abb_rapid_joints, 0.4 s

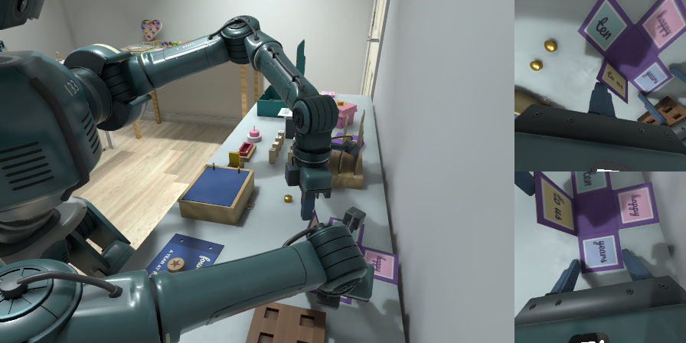R joints 82 8 -92 51 -68 61 -55, 582 56 16, -1 54 -84, 100 1 0, 76. L joints 110 32 -119 88 109 -73 75, 513 173 69, 0 0 -100, 44 -90 0, 0. Torso joints 300. Base. Camera 589 -341 470, -29 81 -51, 95 32 -2
T_ROB_R: MoveAbsJ [82.0,7.6,-92.3,51.5,-67.7,61.3,-54.8], vmax, fine, tool0;
T_ROB_R: g_MoveTo 76.2;
T_ROB_L: MoveAbsJ [109.9,31.9,-119.5,87.7,108.8,-73.0,74.5], vmax, fine, tool0;
T_ROB_L: g_MoveTo 0.0;
Set_torso [299.8];
Set_base [0.0,0.0,0.0];

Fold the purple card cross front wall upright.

T_ROB_R: MoveAbsJ [81.7,7.4,-92.4,51.3,-67.8,61.2,-55.2], vmax, fine, tool0;
T_ROB_R: g_MoveTo 73.2;
T_ROB_L: MoveAbsJ [104.3,25.8,-119.9,73.2,110.3,-72.0,66.7], vmax, fine, tool0;
Set_base [0.0,0.1,0.0];
